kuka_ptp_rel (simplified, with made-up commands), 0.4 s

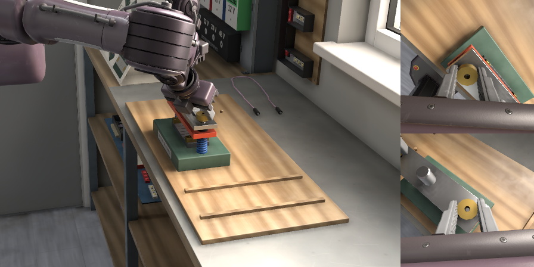R joints 91 52 -111 124 -30 -25 -77, 480 -44 146, 49 47 -73, 69 -72 -1, 29. L joints 109 32 -119 101 -69 12 22, 481 148 141, 0 0 -100, 71 -71 0, 29. Torso joints 764. Base. Camera 60 -1318 698, 28 87 -41, 95 -30 3

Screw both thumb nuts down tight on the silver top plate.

R: PTP_REL {A1 0.17, A2 -0.52, A3 0.10, A4 -0.21, A5 -0.80, A6 -0.05, A7 0.55}
R: GRIP(45.1)
L: GRIP(0.0)
